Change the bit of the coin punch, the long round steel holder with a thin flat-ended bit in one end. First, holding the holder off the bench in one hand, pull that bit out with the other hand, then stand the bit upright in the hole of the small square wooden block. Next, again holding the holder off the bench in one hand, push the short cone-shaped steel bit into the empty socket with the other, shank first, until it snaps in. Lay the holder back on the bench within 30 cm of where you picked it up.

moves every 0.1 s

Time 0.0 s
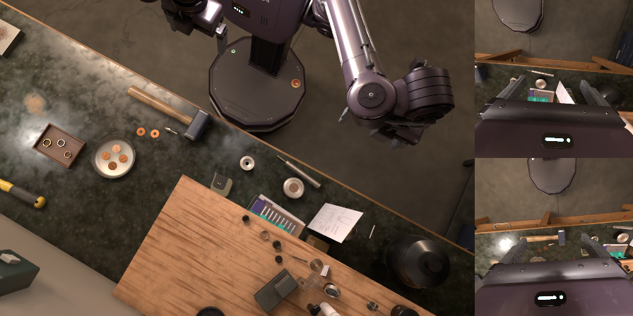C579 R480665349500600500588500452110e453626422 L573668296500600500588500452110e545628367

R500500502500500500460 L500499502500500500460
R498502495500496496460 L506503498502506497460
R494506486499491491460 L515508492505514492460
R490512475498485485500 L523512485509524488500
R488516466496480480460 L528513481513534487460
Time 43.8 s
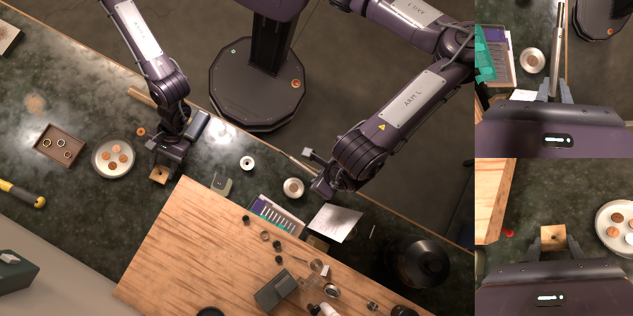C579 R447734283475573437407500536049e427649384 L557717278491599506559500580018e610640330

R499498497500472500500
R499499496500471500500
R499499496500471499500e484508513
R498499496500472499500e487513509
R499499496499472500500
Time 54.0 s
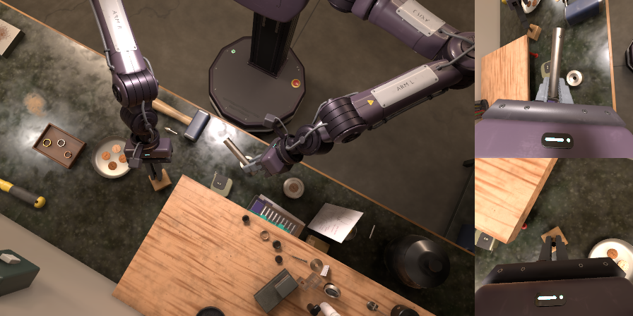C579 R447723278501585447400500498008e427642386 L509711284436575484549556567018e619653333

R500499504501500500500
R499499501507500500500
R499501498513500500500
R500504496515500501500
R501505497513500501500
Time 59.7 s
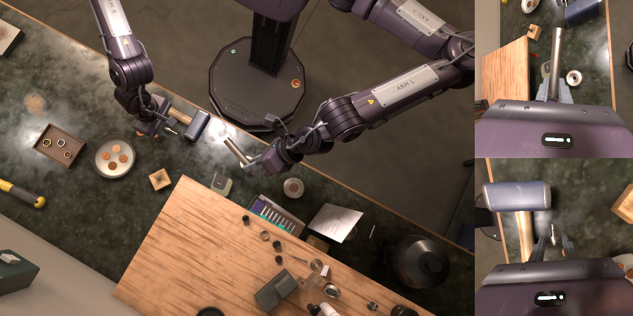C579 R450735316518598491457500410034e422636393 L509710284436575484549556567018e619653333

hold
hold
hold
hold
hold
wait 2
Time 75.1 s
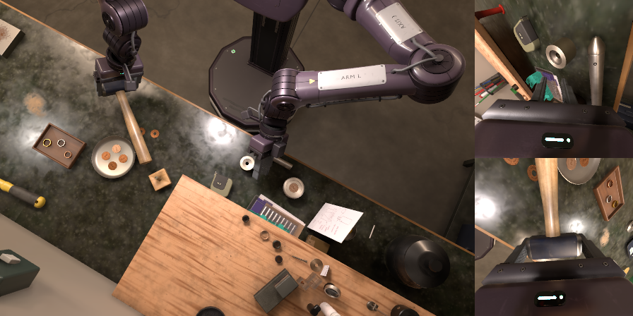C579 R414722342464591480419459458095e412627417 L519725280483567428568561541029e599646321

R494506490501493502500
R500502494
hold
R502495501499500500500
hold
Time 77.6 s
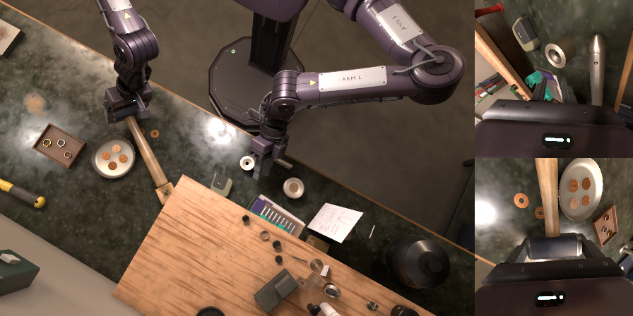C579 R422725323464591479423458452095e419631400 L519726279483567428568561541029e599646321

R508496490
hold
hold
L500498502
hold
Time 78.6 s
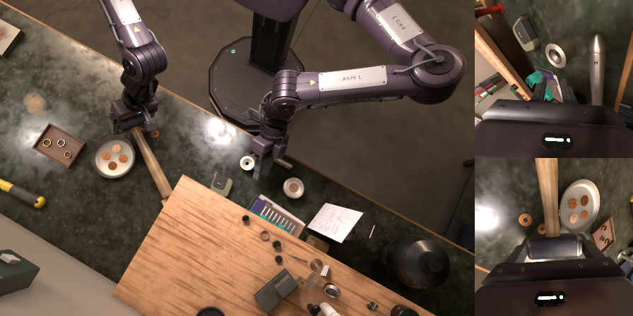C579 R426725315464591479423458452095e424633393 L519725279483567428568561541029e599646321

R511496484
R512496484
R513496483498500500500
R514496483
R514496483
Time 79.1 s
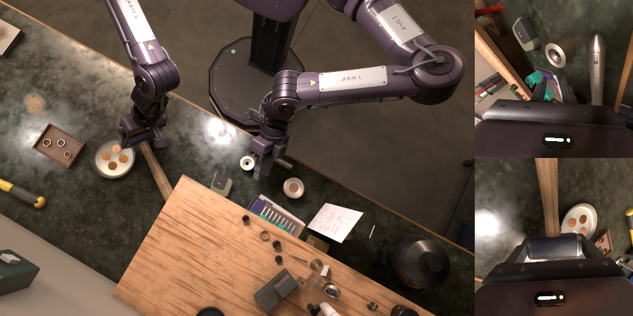C579 R433726305464591478422458453095e432635385 L519725279483567428568561541029e599646321

R514495483
R514495482
R514496483
R514496483
R513496483
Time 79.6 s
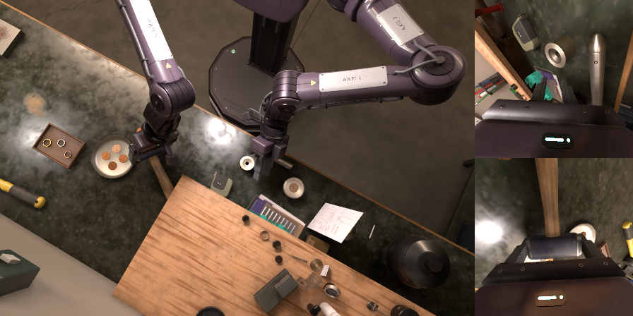C579 R441725294464591478422458453095e443639377 L519725279483567428568561541029e599646321

R513496483
R513496483
R513496485
R511496487
R508496490
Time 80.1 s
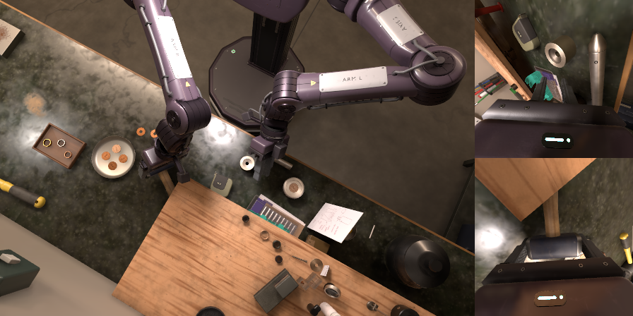C579 R448726284464591478422458453095e456645371 L519725279483567428568561541029e599646321

R506496493
hold
hold
R500495503
hold
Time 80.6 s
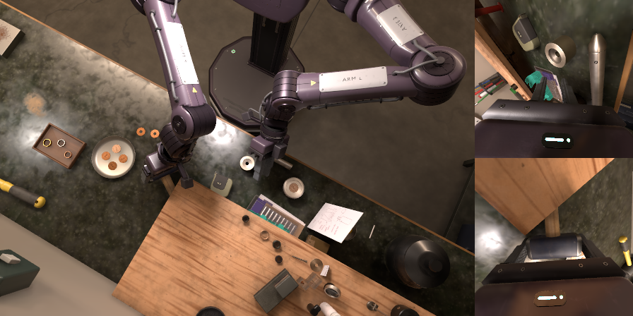C579 R449726282464591478423458453095e460647370 L519725279483567428568561541029e599646321

R500496504
R495496512
R490495521
R483494532
R480494539e462480520
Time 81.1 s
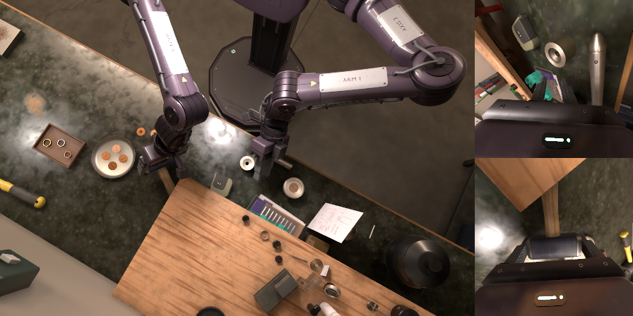C579 R445726289464590477423457453095e449642374 L519726279483567428568561541029e599646321

R478495543e463481523
R478495544e464485525
R478494544e465488528
R478494544e467490530
R477493545e470491531
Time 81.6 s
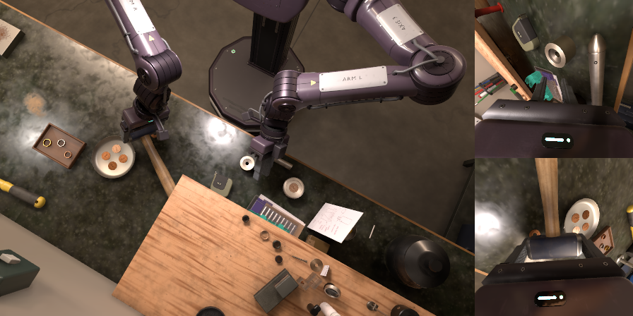C579 R432724312464591477423458453095e428633390 L519725279483567428568561541029e599646321

R478492544500503499500e474492531
R488488538499513498500e485495521
R499484530498525496500e500491508
R510484520498531495500e517483496
R517485513498534494500e524482489
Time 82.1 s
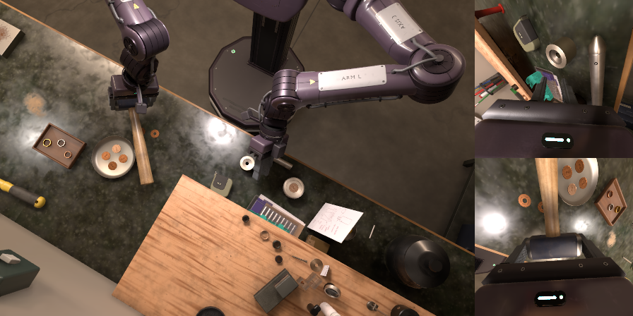C579 R427720331464592488409462481095e422626400 L519725280483567428568561541029e599646321

R522487508497535494500e525487486
R525490505496535494500e524491485
R526493503496535494500e523494485
R526494501496535494500e521495487
R527495499495535495500e518498487
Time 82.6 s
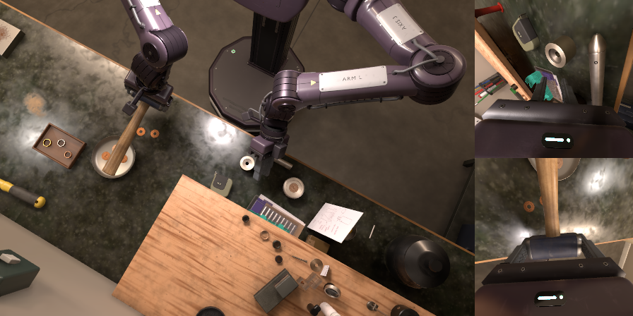C579 R440717333473596505415473546095e434621394 L519725279483567428568561541029e599646321

R527496498495536496500e515501488
R526498496495536496500e514503488
R525499493494536497500e513505488
R526501491494536498500e509509487
R526503491494536499500e509510486
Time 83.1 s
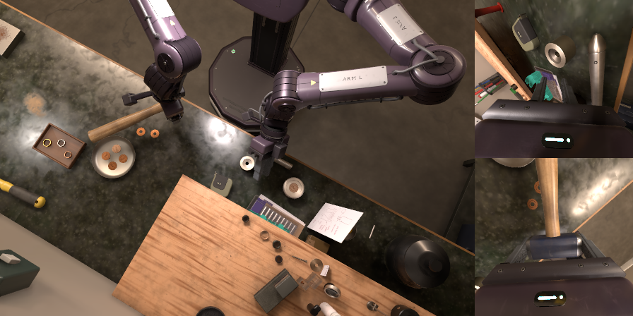C579 R455718329485598511465485592095e440623388 L519725279483567428568561541029e599646321

R525505489493537500500e512510485
R525507486493537501500e512514484
R525510485493537502500e516516481
R524513485493535503500e520514482
R517518490495526503500e515515485
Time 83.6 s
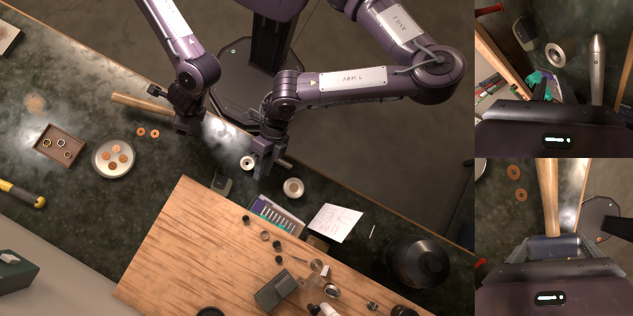C579 R469725320489599507535497594095e446630380 L519725279483567428568561541029e599646321

R508521496497515502500e509517487
R502518500499506501500e505514491
R499510502499502500500e504509493
R499502502e504503496
hold
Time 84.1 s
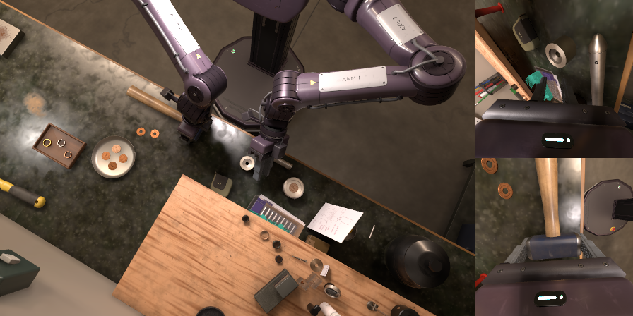C579 R471734319488599506548500588095e447636377 L519725279483567428568561541029e599646321

hold
R500497502500500500500
hold
hold
R500500502500500500515
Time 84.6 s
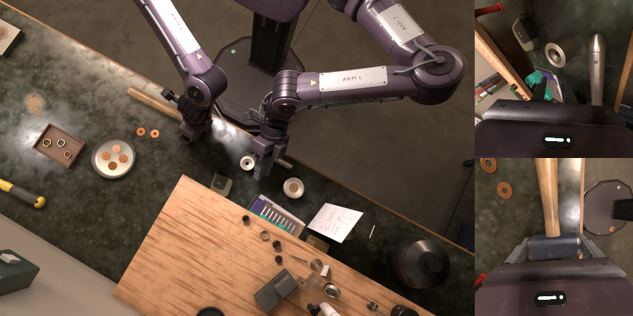C579 R471734319488599507548500588095e448636377 L519725279483567428568561541029e599646321

hold
hold
hold
hold
hold
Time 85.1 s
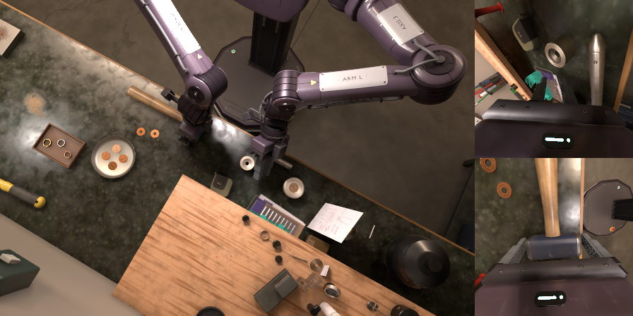C579 R471734319488599507548500588110e448636377 L519725279483567428568561541029e599646321

hold
hold
R499491502 L502492502
R499478502 L506480502
R499463503 L510467502
R498453506e510470514 L513457503
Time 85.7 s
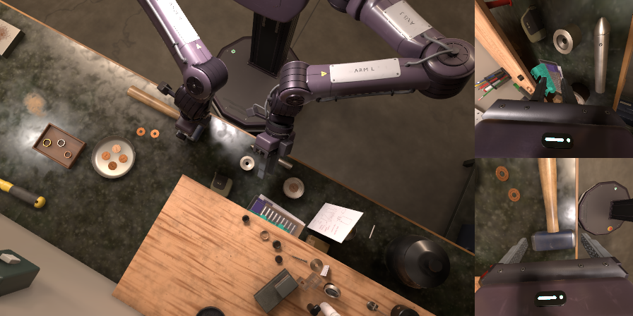C579 R471723319489599507548500588110e448632379 L523715280483567428568561541029e604645324

R496454507e511469516 L513457502
R495463508e508477513 L510467502
R495478506e506486508 L506480501
R497491502e505495502 L501491500
hold
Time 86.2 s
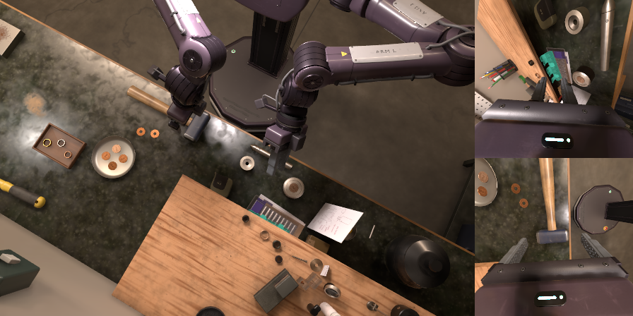C579 R469709321488599507548500588110e451620386 L526703280483567428568561541029e610642329

hold
hold
R500499503
hold
L499498503
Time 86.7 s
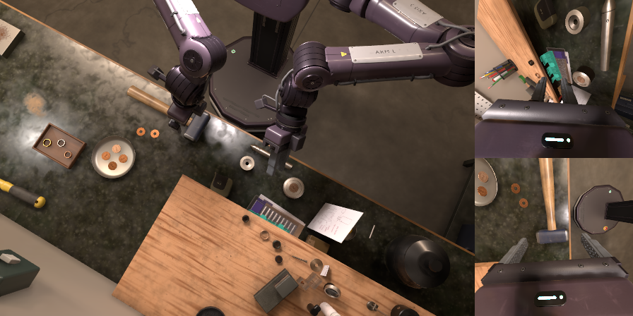C579 R469709321488599507548500588110e451620386 L527703280483567428568561541029e610642329

hold
hold
hold
hold
hold
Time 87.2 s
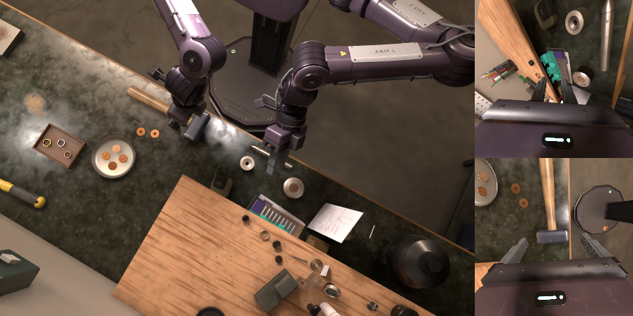C579 R469709321488599507548500588110e451620386 L526703280483567428568561541029e610642329

hold
hold
hold
hold
hold
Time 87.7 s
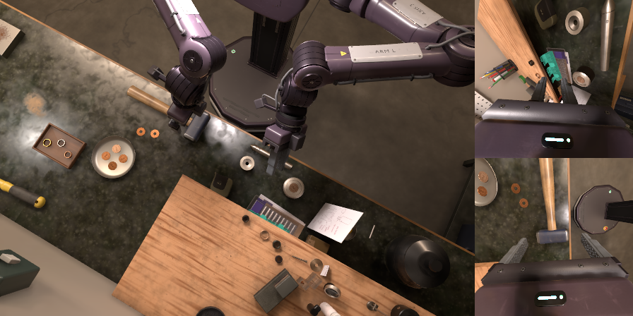C579 R469709321488599507548500588110e451620386 L526703280483567428568561541029e610642329

done
